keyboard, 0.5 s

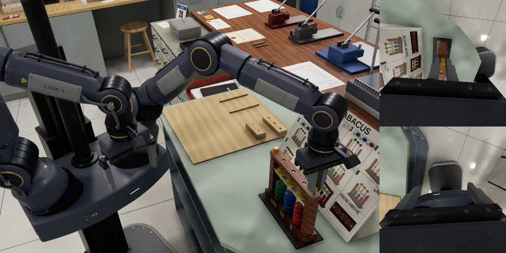R -191 573 643, 0 100 0, -77 0 -63, 110. L 267 651 639, 0 100 -1, -95 -1 -32, 14. Base. Camera 1613, -5 57 82, 100 9 0

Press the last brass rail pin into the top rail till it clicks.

L> a1 f18 x14
